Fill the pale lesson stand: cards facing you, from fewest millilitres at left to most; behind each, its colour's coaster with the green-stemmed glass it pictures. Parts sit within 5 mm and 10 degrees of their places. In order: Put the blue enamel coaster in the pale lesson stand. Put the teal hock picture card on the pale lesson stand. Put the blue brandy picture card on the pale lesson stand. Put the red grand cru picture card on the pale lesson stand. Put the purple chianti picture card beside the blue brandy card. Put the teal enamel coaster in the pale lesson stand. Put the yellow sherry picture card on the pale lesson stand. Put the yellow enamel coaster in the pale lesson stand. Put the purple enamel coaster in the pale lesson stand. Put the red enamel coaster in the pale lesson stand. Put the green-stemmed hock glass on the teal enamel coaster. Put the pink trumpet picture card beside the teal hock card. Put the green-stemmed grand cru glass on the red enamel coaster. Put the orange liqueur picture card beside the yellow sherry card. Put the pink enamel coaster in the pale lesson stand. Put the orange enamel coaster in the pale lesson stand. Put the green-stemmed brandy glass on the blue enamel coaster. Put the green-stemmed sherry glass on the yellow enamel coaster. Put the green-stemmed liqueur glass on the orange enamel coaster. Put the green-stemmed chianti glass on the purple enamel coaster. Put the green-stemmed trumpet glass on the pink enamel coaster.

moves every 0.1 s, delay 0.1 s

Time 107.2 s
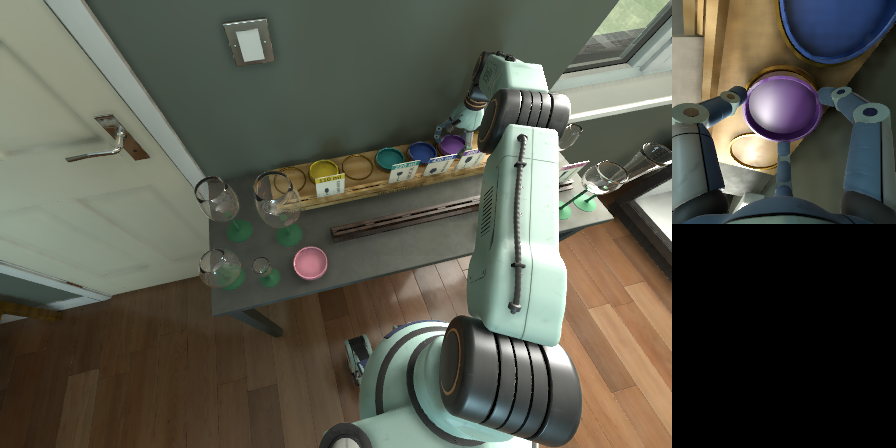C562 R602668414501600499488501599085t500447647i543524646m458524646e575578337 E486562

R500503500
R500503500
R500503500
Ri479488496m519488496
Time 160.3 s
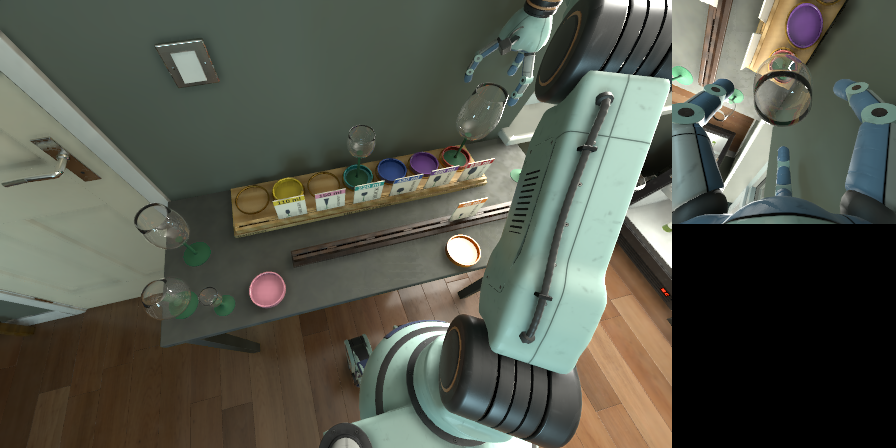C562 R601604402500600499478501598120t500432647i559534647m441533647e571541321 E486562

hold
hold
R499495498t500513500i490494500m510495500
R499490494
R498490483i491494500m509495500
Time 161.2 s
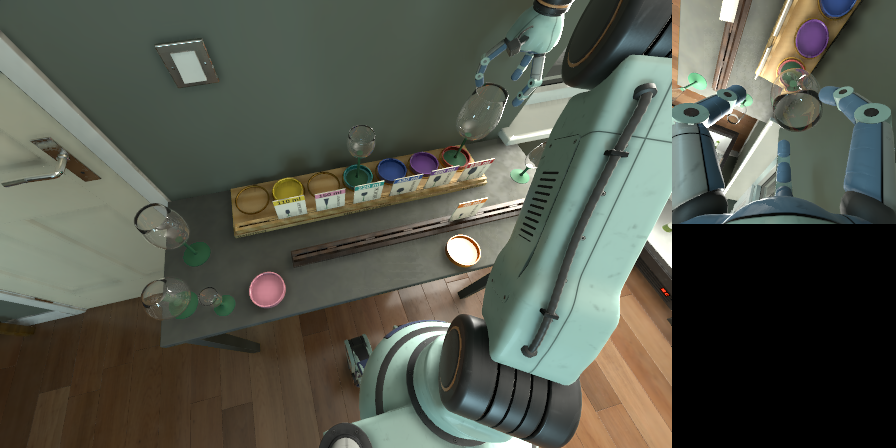C562 R599600391501600499478501598088t500445647i544525647m455526647e568529311 E486562

R494515450t500508500i489494500m510494500
R494519451498500500500t500510500i489494500m511494500
R494522454498500500500t500512499i489494499m511494499
R494528457497500500500t500512499i490494499m511493499
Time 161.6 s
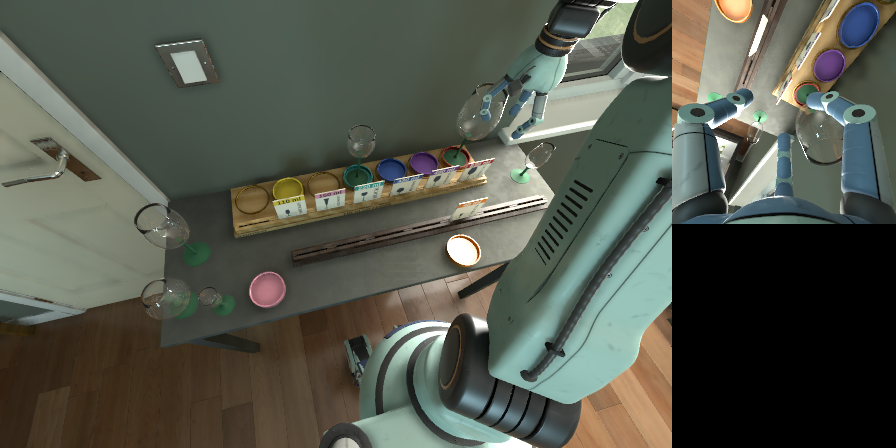C562 R596606369501600497478503598064t500454647i531518647m467519647e562516296 E486562

R495533461t500513500i495497500m505497500
R496538468498500499500t500512500i496498500m504497500
R497543475t500501500
R498544483t500504498i491495497m510494497
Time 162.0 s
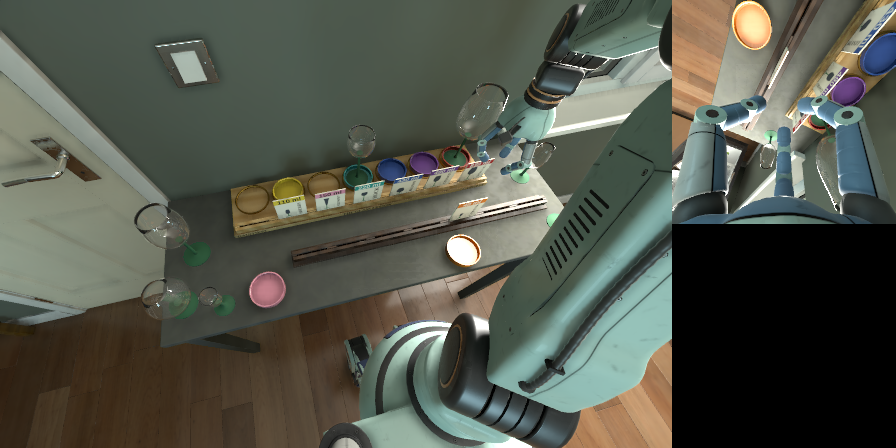C562 R594621352501600495479505598039t500471647i523513647m476514647e560512290 E486562

R499539489499500500500t500503499i498499499m503499499
R499531494t500509498i494496497m507496497
R499524498t500502501i504502501m497502501
R500517500t500500501i499499500m501499500
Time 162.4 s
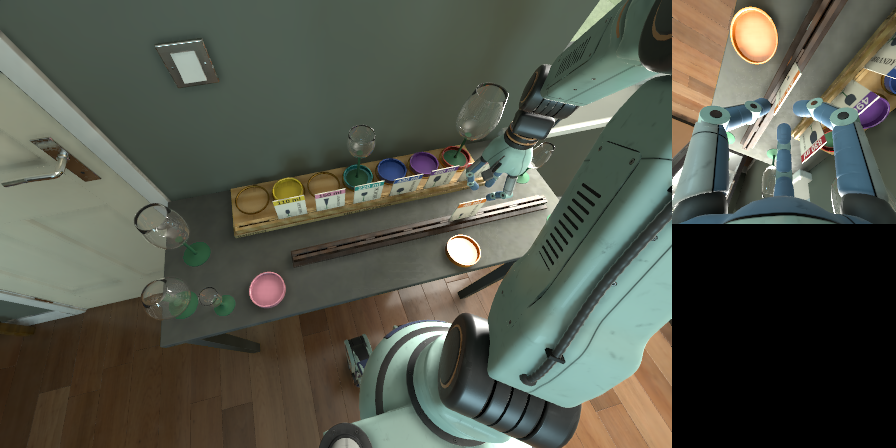C562 R593638347502600493478507597027t500475645i517510645m483510645e563515295 E486562

R500512500i504503502m495503502
R500508499
R500505500m497502501
R500503500
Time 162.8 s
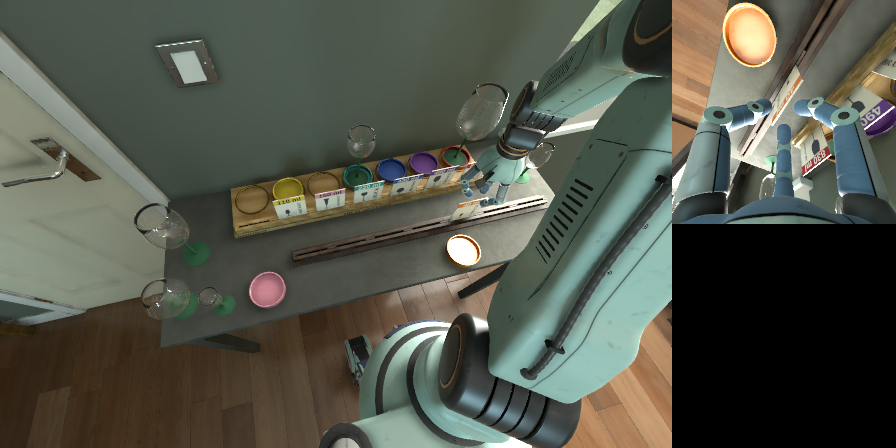C562 R593644346502600493478507597031t500476646i520512646m480512646e564518298 E486562

hold
hold
hold
R500505500
R500511500
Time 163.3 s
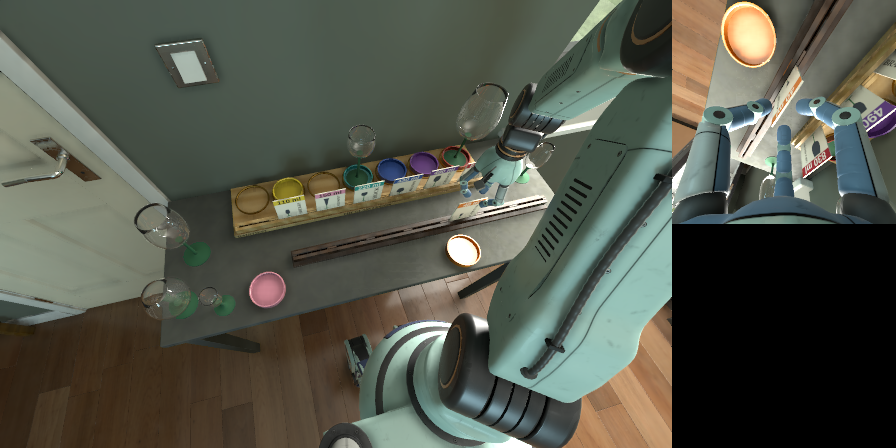C562 R593645347502600494478507597032t500476646i521512646m479512646e564518299 E486562

R500518501
R501522501499499500500
R500523500
R500521500500500500500
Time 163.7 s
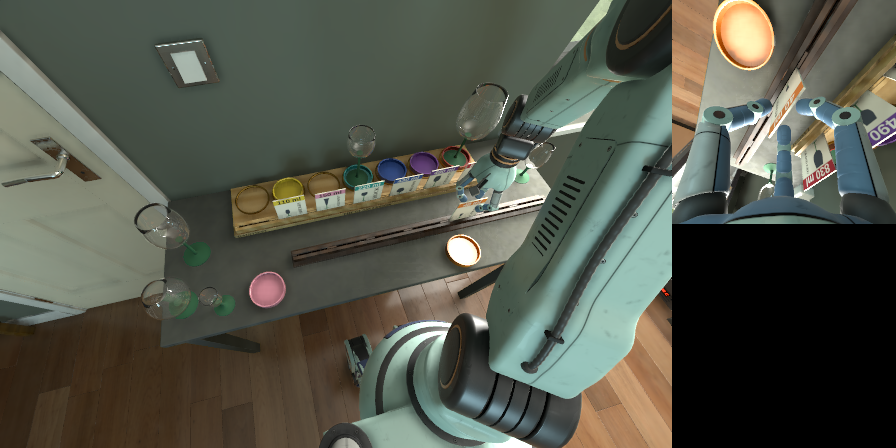C562 R593652347502600493478507597033t500476646i521512646m479512646e566522303 E486562

R500517500
R500513500
R500509500
R500507500
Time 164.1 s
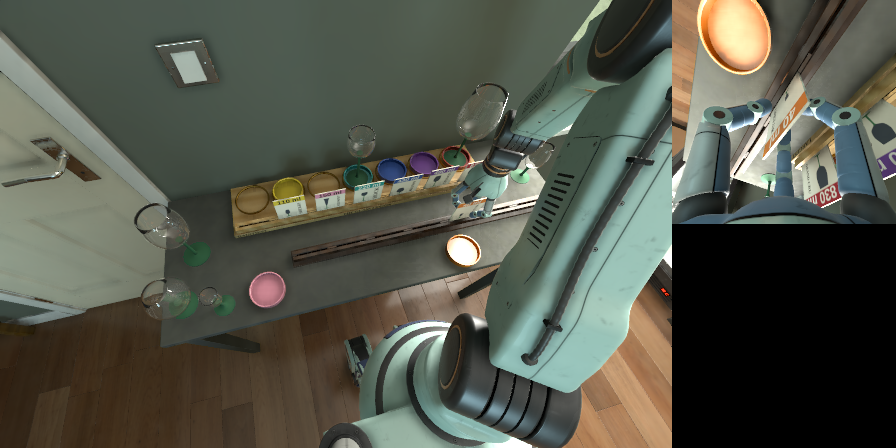C562 R593659347502600493478508597033t500476646i521512646m479512646e568526308 E486562

hold
hold
hold
Rt500504500i497498500m504498500
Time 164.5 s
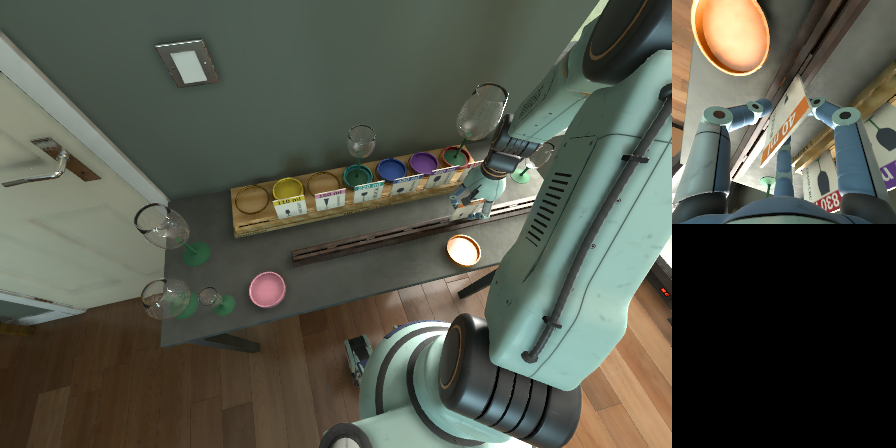C562 R593661347502600493478507597033t500476646i521512646m479512646e568527309 E486562

hold
Rt500504500i496497500m504498500
Rt500504500i496498500m504498500
Rt500504500i496498500m504498500
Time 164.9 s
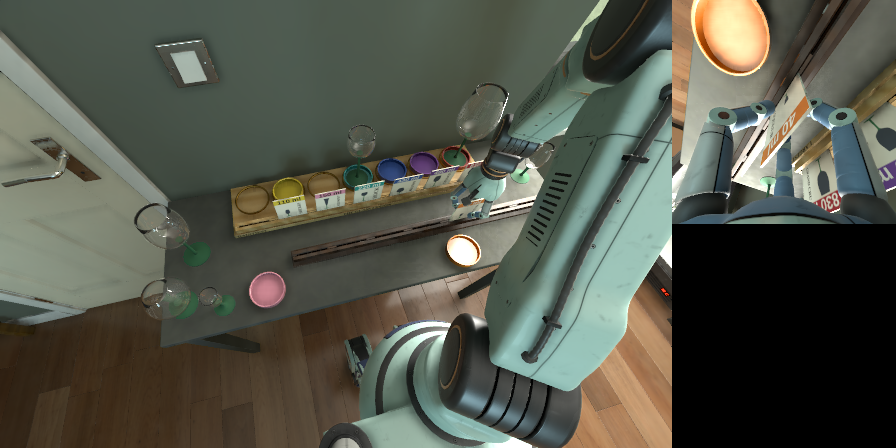C562 R593661347502600493478507597023t500481646i517510646m483510646e568527309 E486562

Rt500504500i496498500m504497500
Rt500504500i496497500m504497500
Rt500504500i496497500m504497500
Rt500504500i496497500m504498500
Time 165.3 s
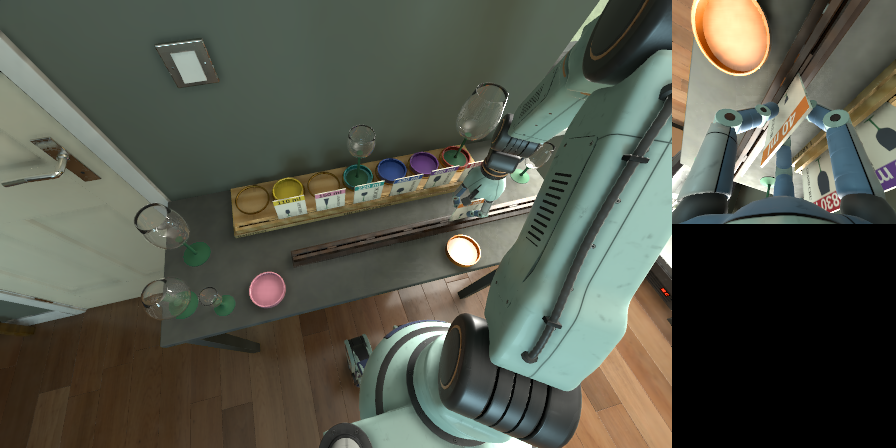C562 R593661347502600493478507597012t500486646i512507647m488507647e568527309 E486562

Rt500504500i496498500m505498500
Rt500504500i496498500m505498500
Rt500499500i495497500m505497500
Ri495497500m505496500
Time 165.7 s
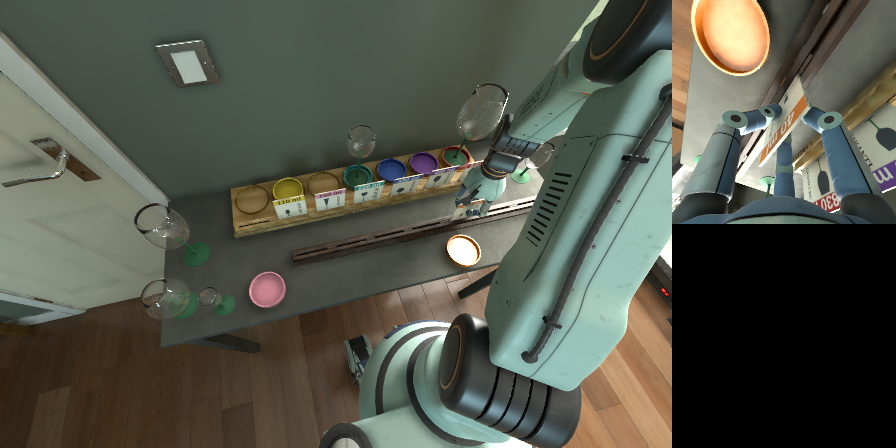C562 R593661347502600493478507597005t500489647i509506647m492506647e568527309 E486562

Rt500501500i498499499m502498499
Rt500515493i484490488m517490487
Rt500527483i470483472m530482471
Rt500534475i463479459m537478458
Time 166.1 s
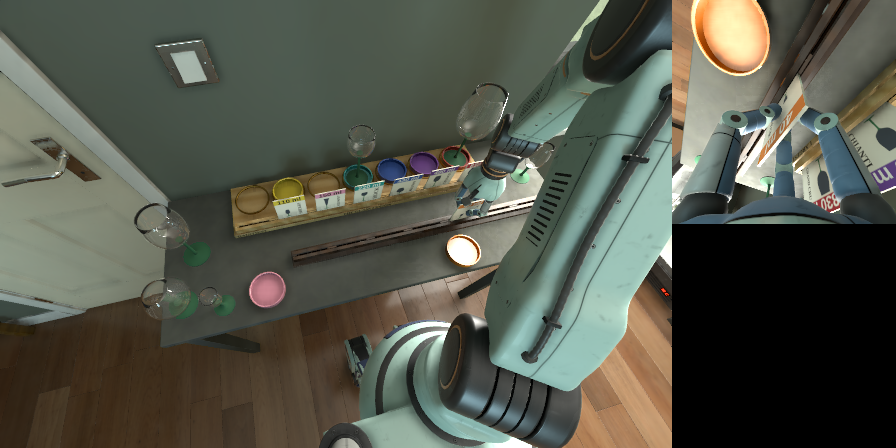C562 R593661347502600493478507597000t500490646i506503646m495503646e568527309 E486562

Rt500532476m536479460
R500497500i464479461
R500491499
R498484499
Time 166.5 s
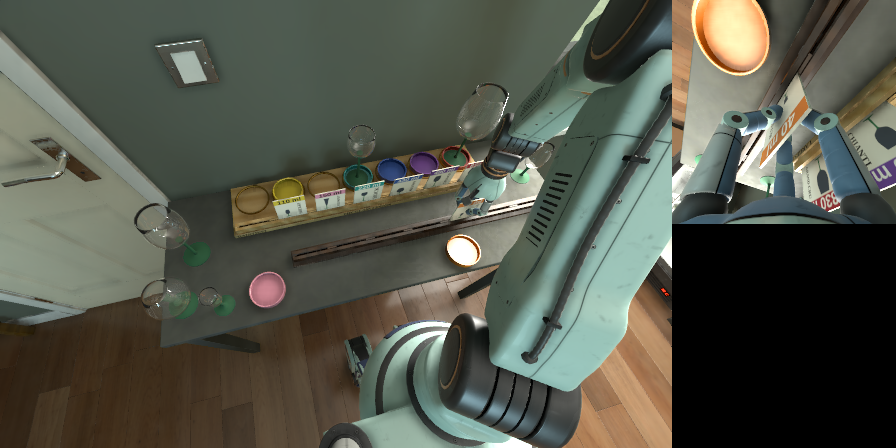C562 R593660347502600493478507597000t500491645i505504645m496503646e568526308 E486562

R494479499
R484479497
R470482495500500500500
R459486493
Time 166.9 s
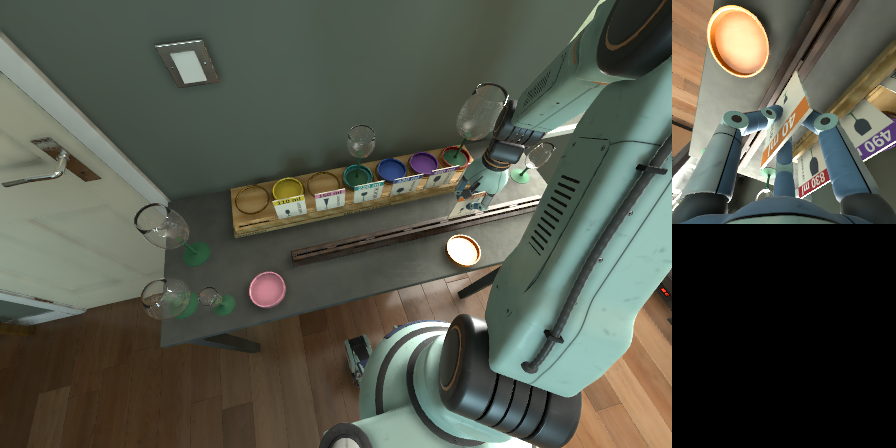C562 R588652346502600493478507597000t500491645i505503645m496503646e565521303 E486562

R452490493
R450493492
R448494492
R449495492501500501500
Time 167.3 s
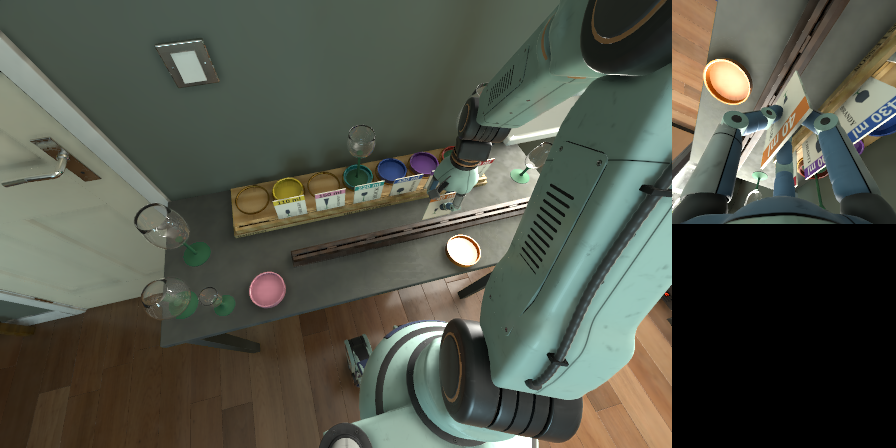C562 R567647343502600493478507597000t500491645i505503645m496503646e554516297 E486562

R448496491
R449497492
R448498492
R448498492
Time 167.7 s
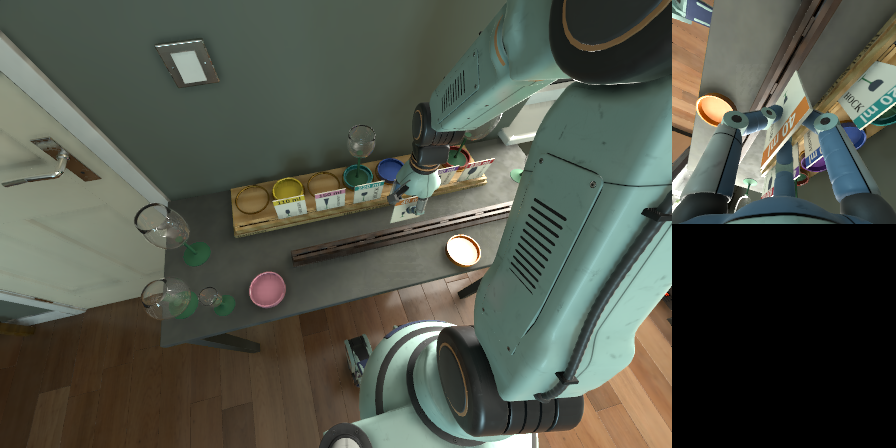C562 R544646340502600494478506597000t500491645i505503645m496503646e545513293 E486562

R448498492501500501500
R448499492
R448499491
R447499492500501502500
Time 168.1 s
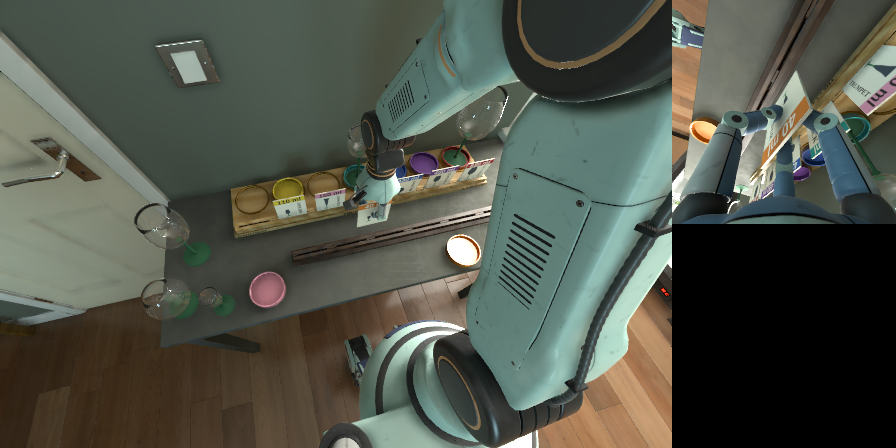C562 R522645337503600495478505597000t500491645i505503645m496503646e537513291 E486562

R447499493
R448500492501500501500
R447500493
R448499494
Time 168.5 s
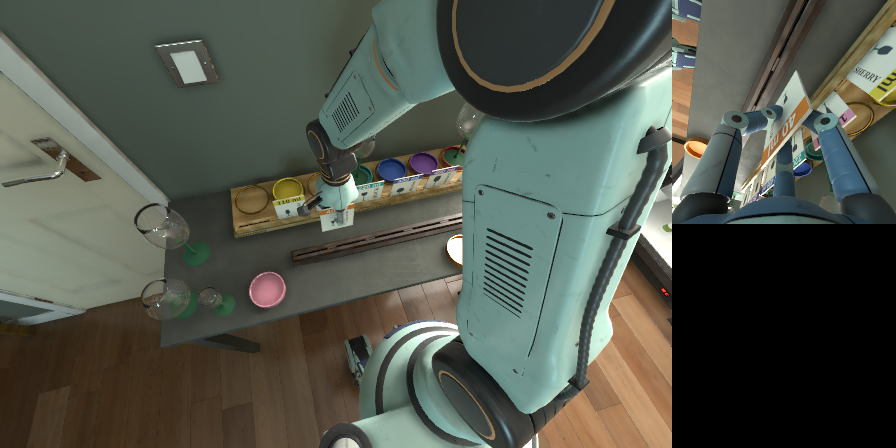C562 R499645334502600497478504598000t500491645i505503645m496503646e529514290 E486562

R448499494500500502500
R448499494
R447499495501500501500
R447499496
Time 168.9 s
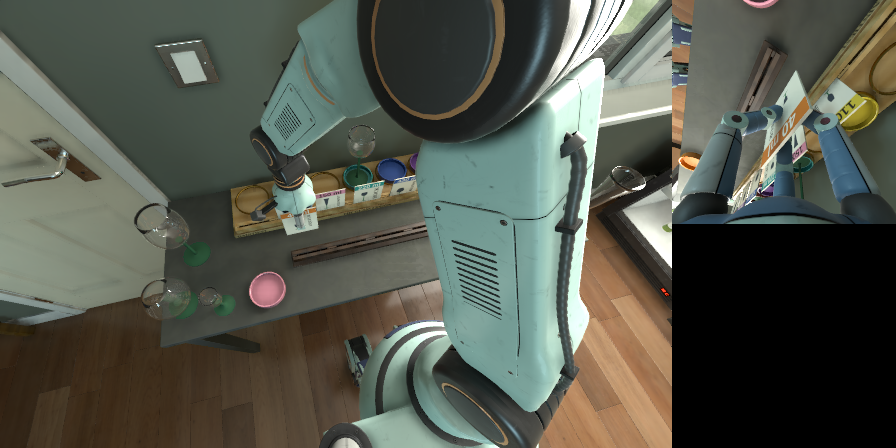C562 R476644332501600497478503598000t500491645i505503645m496503646e518518291 E486562

R447499497
R449498500
R453498504
R463498510
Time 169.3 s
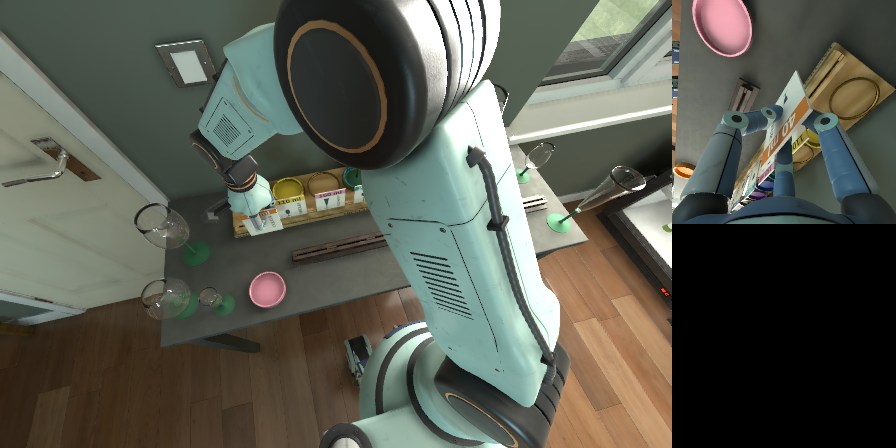C562 R451643332501600498478503598000t500491645i505503645m496503646e504526293 E486562

R475497517
R486501522
R492508523501500501500
R495514519
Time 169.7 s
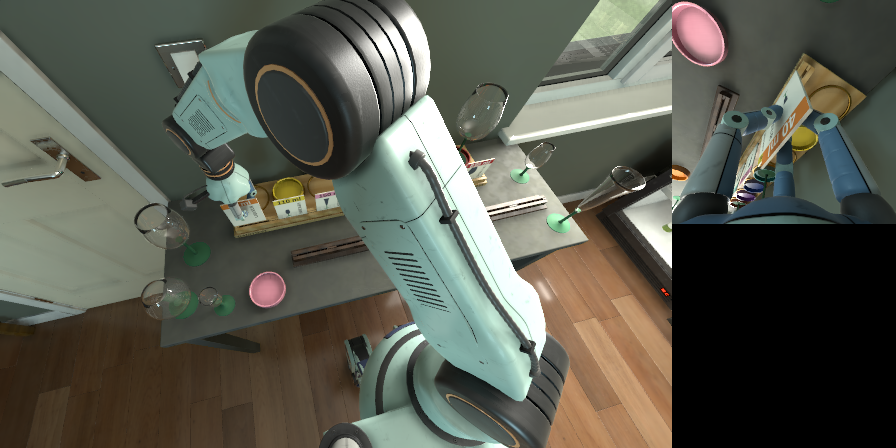C562 R443643340501600498478503598000t500491645i505503645m496503646e500532296 E486562

R497518511
R499517504
R500512500
R500507500
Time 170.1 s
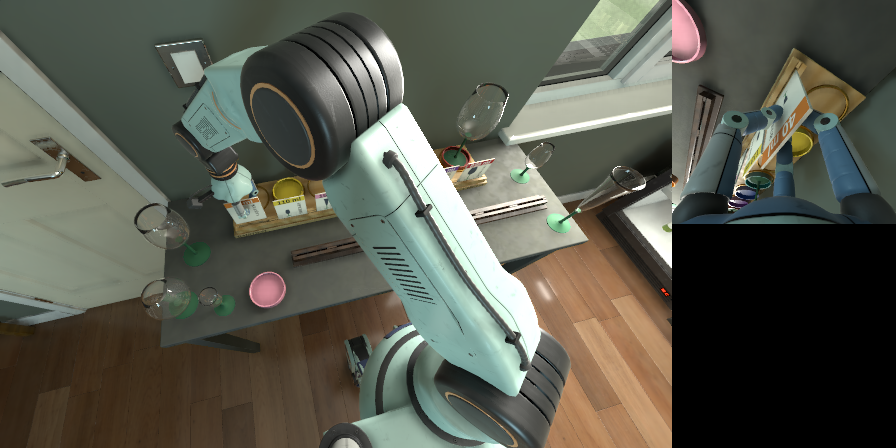C562 R442650344501600498478502598000t500491645i505503645m496503646e497537300 E486562

hold
R500501500
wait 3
R501501500
R501503501
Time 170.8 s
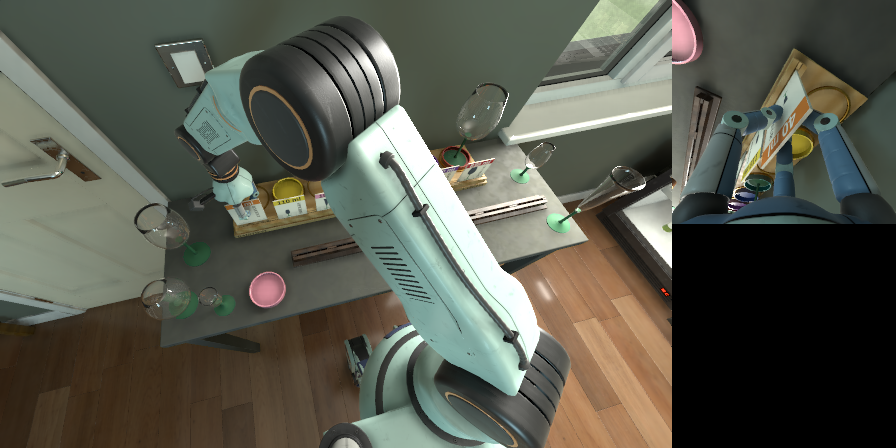C562 R442652344500600498478502598000t500491645i505503645m496503646e496538300 E486562

R501504501
R500505501
R500505500
R500504500
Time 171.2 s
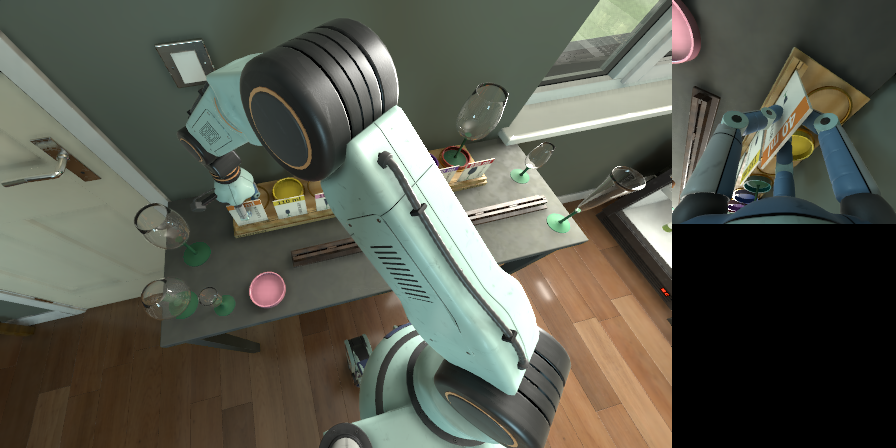C562 R442654344500600498478502598000t500491645i505503645m496503646e496539301 E486562

R500504500
R500505500
R500505500
R500505500
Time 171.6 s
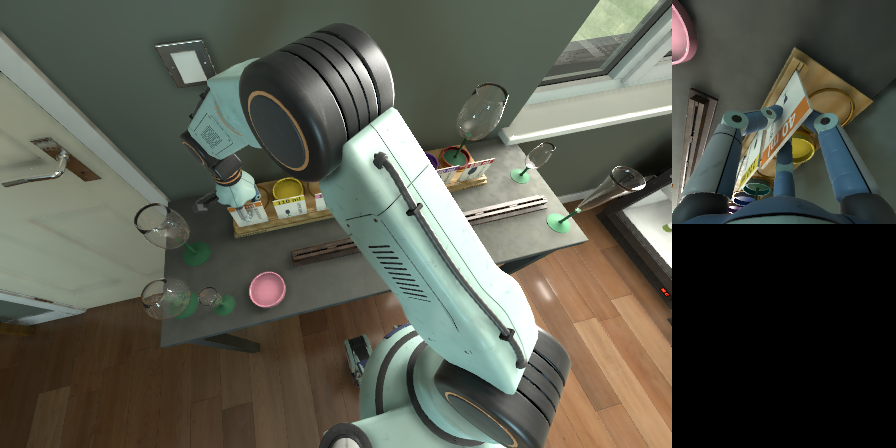C562 R442655344500600498478502598000t500491645i505503645m496503646e496540301 E486562

R500506500
R500506500
R500506500
R500505500
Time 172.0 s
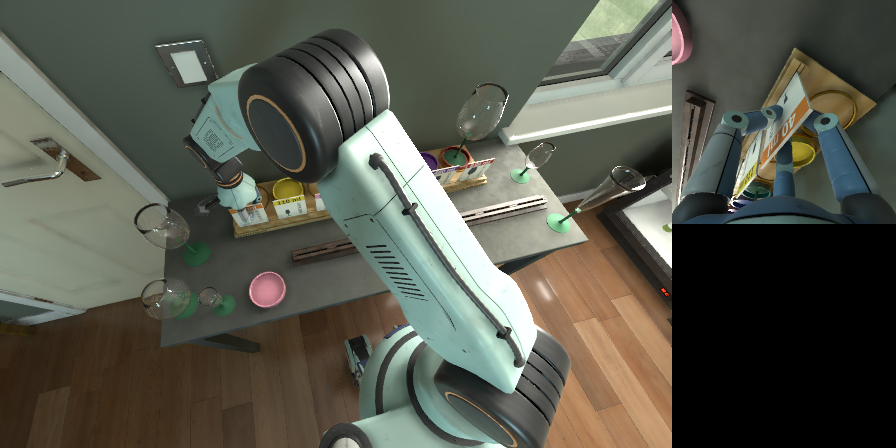C562 R442658344500600498478502598000t500491645i505503645m496503646e495541302 E486562

R500504500
hold
hold
hold
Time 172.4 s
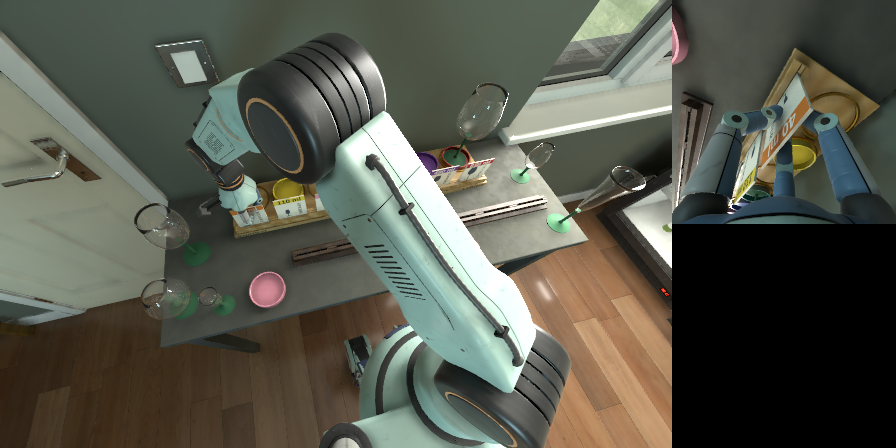C562 R442659344500600498478502598000t500491645i505504646m496504646e494542302 E486562

Rt500517490i479488484m521487483
R500499500t500500501i499500500m501500500
Rt500498500i502501500m498501500
Rt500496499i503502499m497502499
R500500500t500490499i509505499m490505499
R500499500t500475499i520511500m479511500
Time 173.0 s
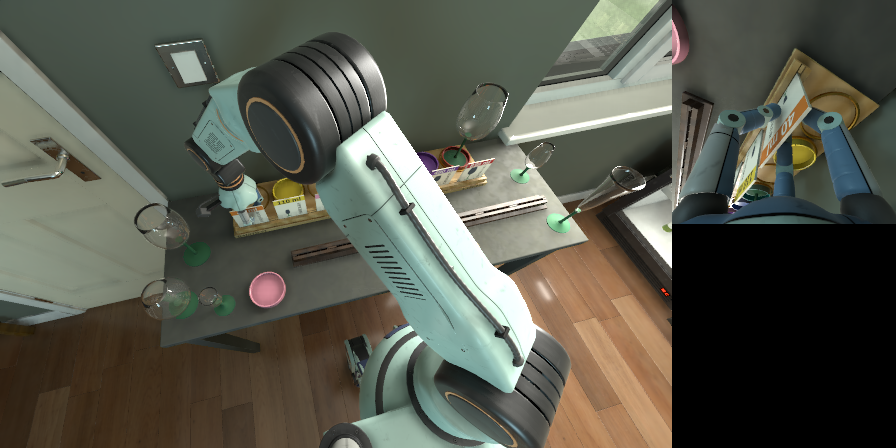C562 R442659344500600498478502598006t500487646i508506646m493506646e494542302 E486562

R500494500t500468501i528516501m471516501
R500488499t500465501i533518501m466519501
R500479499t500475500i528515500m472515500
R501471497t500486500
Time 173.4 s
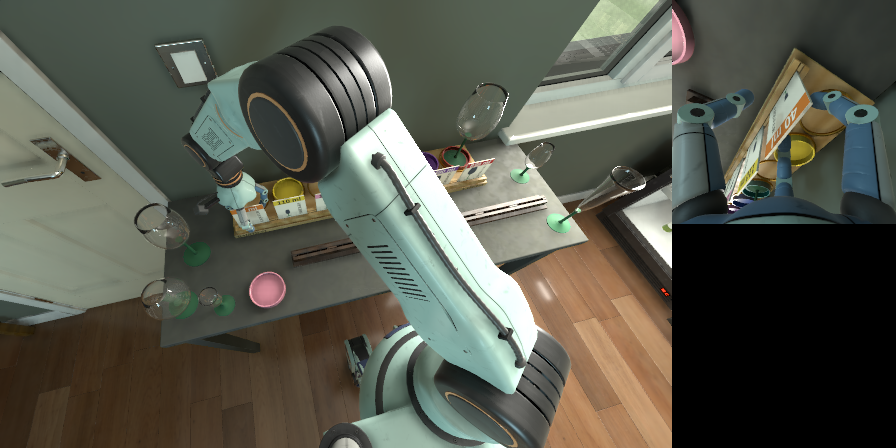C562 R442654344500600498478502598089t500445647i544525647m456526647e496539301 E486562

R503465492
R505464485i503502500
R506473477m499501500
R509485470
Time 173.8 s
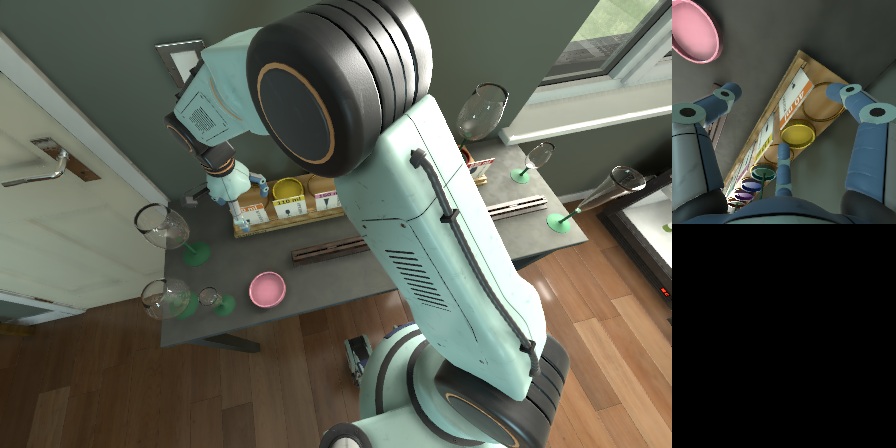C562 R444641339500600499478501598104t500440647i552530647m448530647e500532296 E486562

R511499462
R512510457
R512518456
R512523458500500500500
